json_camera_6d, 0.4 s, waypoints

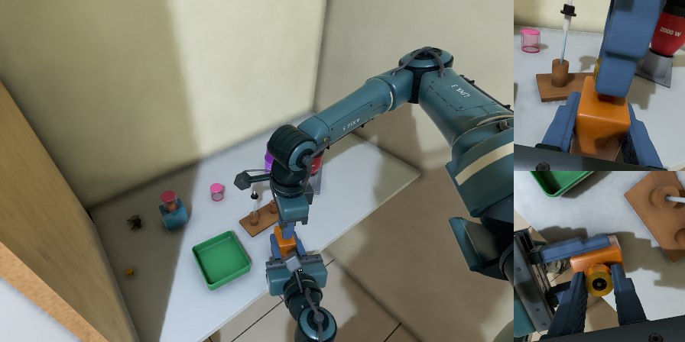R 60 118 594, 2 75 66, -18 -65 74, 25. L 60 153 629, -16 -52 84, 99 -11 12, 37. Base. Camera 573, -1 -74 -67
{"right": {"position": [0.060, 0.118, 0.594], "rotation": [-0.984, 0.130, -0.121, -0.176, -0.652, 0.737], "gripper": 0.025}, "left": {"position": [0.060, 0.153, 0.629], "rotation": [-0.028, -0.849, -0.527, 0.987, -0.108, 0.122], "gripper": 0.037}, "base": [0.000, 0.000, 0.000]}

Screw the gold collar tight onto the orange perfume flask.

{"right": {"position": [0.061, 0.124, 0.599], "rotation": [-0.984, 0.128, -0.121, -0.176, -0.653, 0.736], "gripper": 0.000}, "left": {"position": [0.060, 0.153, 0.629], "rotation": [-0.026, -0.850, -0.527, 0.987, -0.106, 0.124], "gripper": 0.027}, "base": [0.000, 0.000, 0.000]}
